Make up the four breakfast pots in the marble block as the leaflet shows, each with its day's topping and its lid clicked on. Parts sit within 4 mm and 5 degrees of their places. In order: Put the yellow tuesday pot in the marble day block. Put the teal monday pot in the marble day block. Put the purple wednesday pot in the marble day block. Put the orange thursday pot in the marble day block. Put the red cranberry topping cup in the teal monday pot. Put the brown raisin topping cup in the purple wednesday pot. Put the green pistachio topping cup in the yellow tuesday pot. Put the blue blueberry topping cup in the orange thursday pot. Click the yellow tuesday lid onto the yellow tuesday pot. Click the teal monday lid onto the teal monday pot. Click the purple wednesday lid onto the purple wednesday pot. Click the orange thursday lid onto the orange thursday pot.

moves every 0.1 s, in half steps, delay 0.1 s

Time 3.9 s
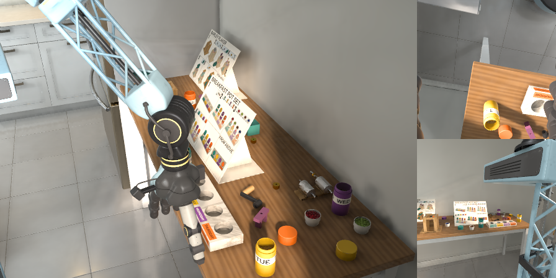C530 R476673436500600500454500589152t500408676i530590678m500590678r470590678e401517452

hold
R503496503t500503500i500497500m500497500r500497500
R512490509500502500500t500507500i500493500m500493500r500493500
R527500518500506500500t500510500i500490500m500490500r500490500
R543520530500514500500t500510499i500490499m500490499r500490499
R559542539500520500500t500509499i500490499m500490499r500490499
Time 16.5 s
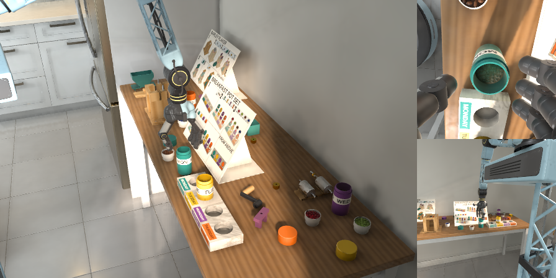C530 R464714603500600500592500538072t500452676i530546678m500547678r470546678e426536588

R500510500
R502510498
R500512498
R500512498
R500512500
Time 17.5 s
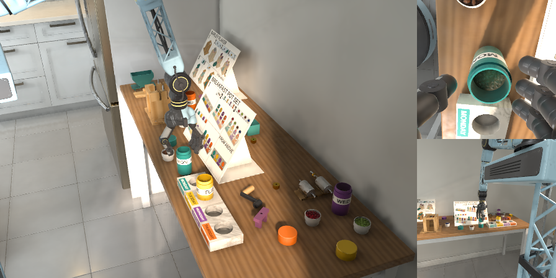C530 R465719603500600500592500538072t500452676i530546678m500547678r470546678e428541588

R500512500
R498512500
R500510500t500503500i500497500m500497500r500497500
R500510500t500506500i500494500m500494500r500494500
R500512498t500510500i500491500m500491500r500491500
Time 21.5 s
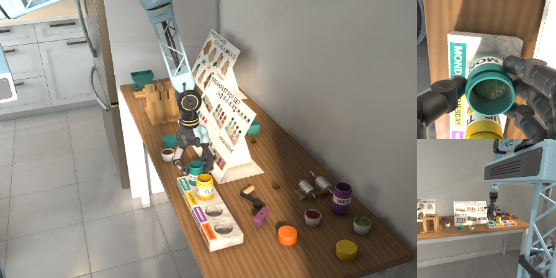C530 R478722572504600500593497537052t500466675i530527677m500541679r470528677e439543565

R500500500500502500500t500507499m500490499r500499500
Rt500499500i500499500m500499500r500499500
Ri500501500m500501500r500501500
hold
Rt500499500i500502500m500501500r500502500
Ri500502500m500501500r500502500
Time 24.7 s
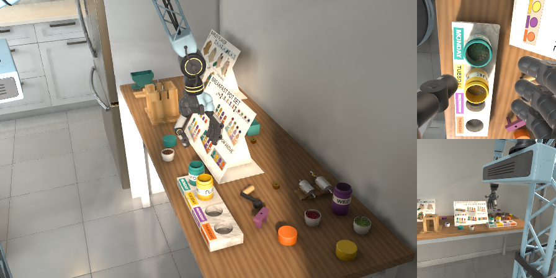C530 R484692572504600500594496535069t500453675i530545678m500546678r470545677e435518563

B556499475
B562499473
B565498470
R500500498 B566498469
B565498471
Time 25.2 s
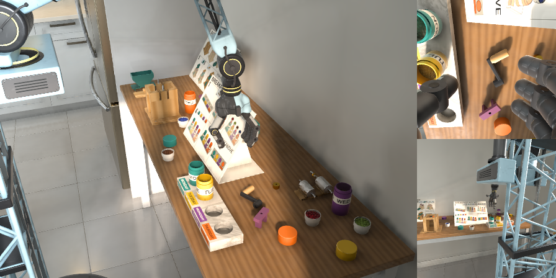C530 R516692568504600499597497525069t500453675i530545678m500546678r470545677e466518564

B563498473
R500500500 B558499475
R500500500 B550499478
B541499480
B531499485
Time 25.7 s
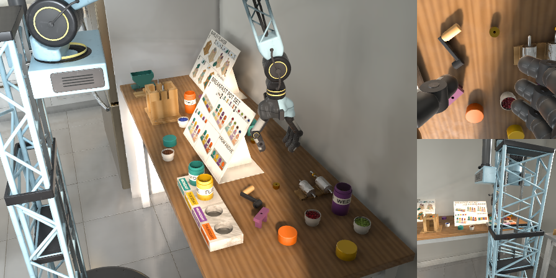C530 R549692560503600499599497516069t500453675i530545678m500546678r470545677e498518561

R498498502 B520500492
hold
hold
hold
hold
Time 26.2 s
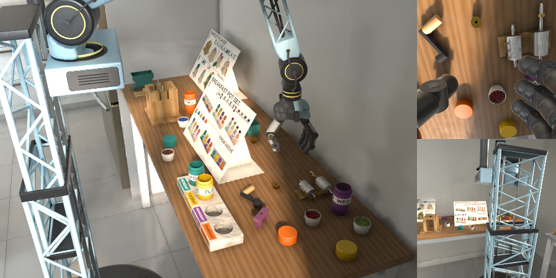C530 R558692558503600499599497513069t500453675i530545678m500546678r470545677e508518560

hold
hold
hold
hold
hold
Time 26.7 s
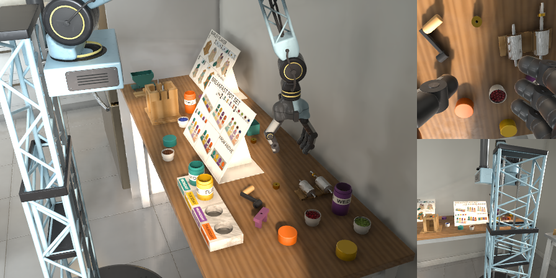C530 R558692557504600499599497513069t500453675i530545678m500546678r470545677e507518560

R508492496t500498500i500501500m500501500r500502500
R518488491
R537500483500496500500
R555522474500494502500i500501500
R573536466500494502500
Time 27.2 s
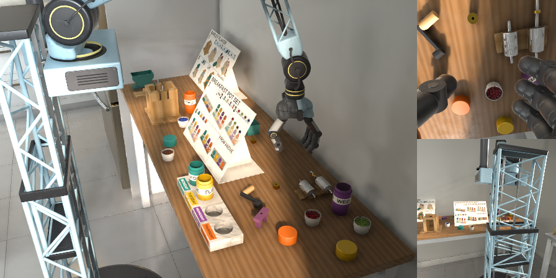C530 R562691555504600499599497514071t500452675i530546678m500546678r470546677e508519559

R581544461500492502500
R583546459502492502500
R585548457502492500500
R585542459500492500500
R581536463500492500500
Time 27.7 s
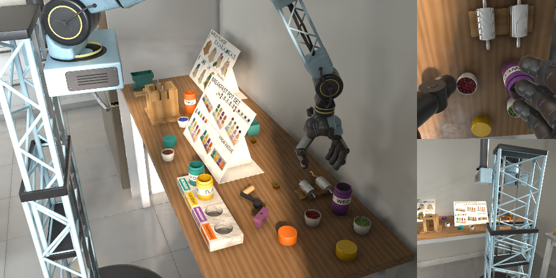C530 R586704544500600500598500522071t500451675i530546678m500546678r470546677e519543548

R567532470500494498500
R549532474500496498500
R532528485500496498500
R516526493
R506516498500498498500
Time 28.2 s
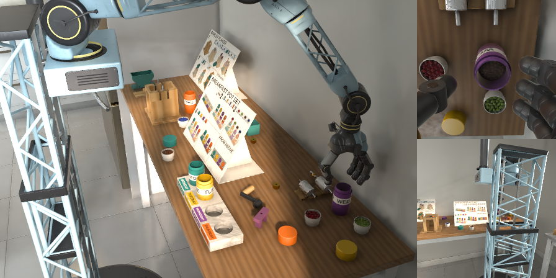C530 R599712538499600500597501526071t500451675i530546678m500546678r470546677e522557544

hold
hold
hold
hold
R500504502
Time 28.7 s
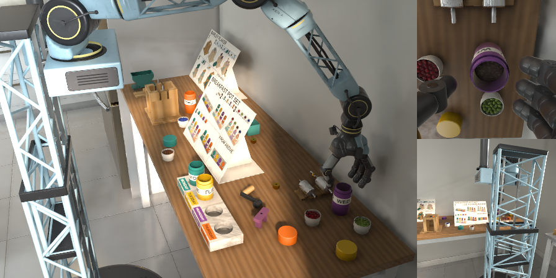C530 R600714537500600500596500527071t500451675i530546678m500546678r470546677e522559544

R500508502
R500512502
R500512502
R498512502
R498510502
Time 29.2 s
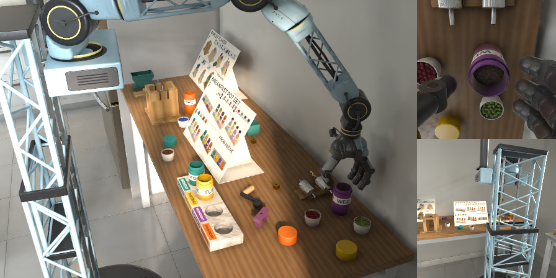C530 R600716538500600500596500527071t500451675i530546678m500546678r470546677e522561544

R500510500
R500512500
R500512500
R500510500
R500510500
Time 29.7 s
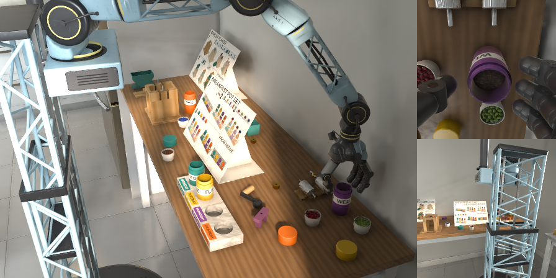C530 R600719538500600500596500527071t500451675i530546678m500546678r470546677e523564544

R500512500
R500512500
R498512500
R500510500t500503500i500497500m500497500r500497500
R500510500t500506500i500494500m500494500r500494500
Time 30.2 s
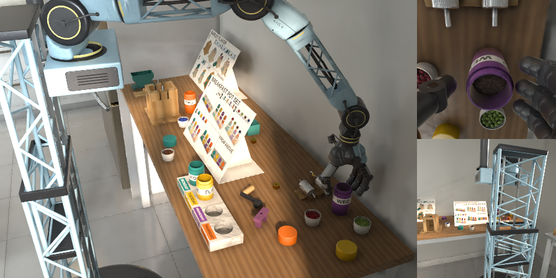C530 R600723538500600500596500527071t500451675i530546678m500546678r470546677e523567544

R500510500t500509500i500491500m500491500r500491500
R500510500t500511500i500489500m500489500r500489500
Rt500511500i500489500m500501500r500489500
Rt500501500i500501500m500501500r500502500
Rt500505499i500501500m500497499r500502500
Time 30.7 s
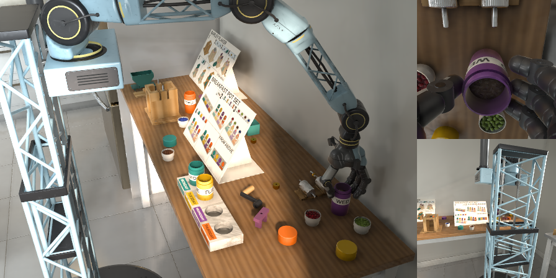C530 R600724538500600500596500527055t500462676i530533678m500541678r470534677e523569544

R500502500t500509497i500499499m500490498r500500499
hold
Rt500513497i500493498m500487498r500492499
R498488500i500494499
R498468500m500486498
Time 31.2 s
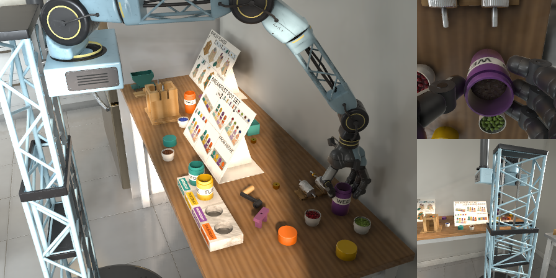C530 R600725538500600500596500527052t500465675i530531676m500540678r470532677e523569544

R488450498t500512498i500497500m500483498r500497500
R470442497t500512498i500497500m500482497r500497500
R444448496m500481497
R418456495t500513497r500496499
R400466493
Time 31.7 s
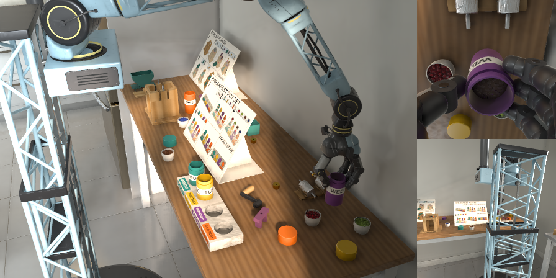C530 R591712537501600500596499527052t500465675i530526676m500540679r470528677e521554544

R394472494
R392478494
R392482494
R390486492
R390488492
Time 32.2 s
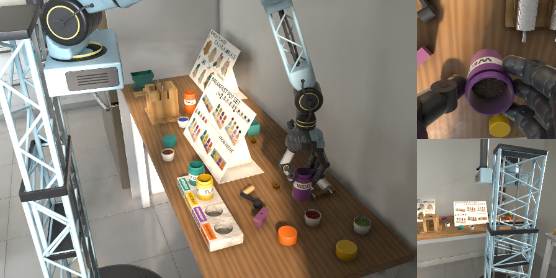C530 R562706536501600500596499527051t500465675i530526676m500540679r470528676e514533541

R390490492
R390490492
R390490492
R390490492
R390488492500498502500
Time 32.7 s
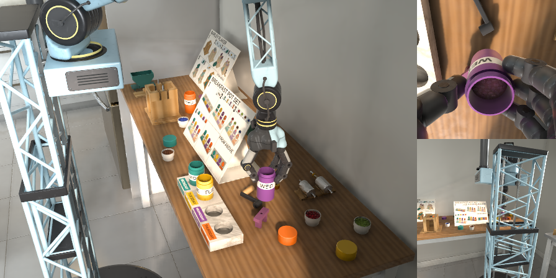C530 R530703533501600500596499527051t500465675i530526676m500540679r470528676e508520536

R390486492
R394486492t500514497i500498500m500481496r500498500
R398488493
R408494493
R424500495
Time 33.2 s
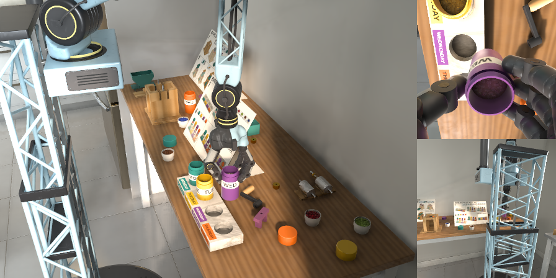C530 R504700531501600500596499528051t500465676i530526677m500540679r470528677e504515532

R446506496
R466514497
R482514499
hold
hold
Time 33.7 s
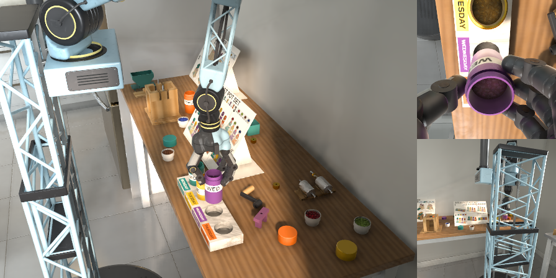C530 R493703530500600500596500528051t500465676i530526677m500540679r470528677e505518528

R500502500
R498524500500500498500
R496544498500500496500
R496548498
R500542500
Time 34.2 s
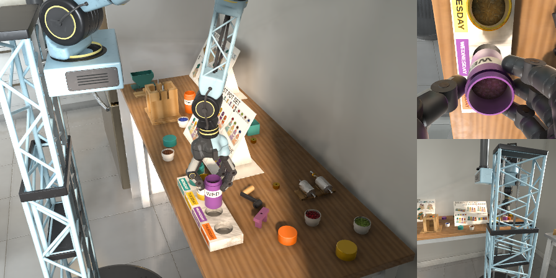C530 R493710530502600500596498528051t500465676i530526677m500540679r470528677e509527527

R500532502
R498526502
R500526500
R500528498e510530488
R500526500
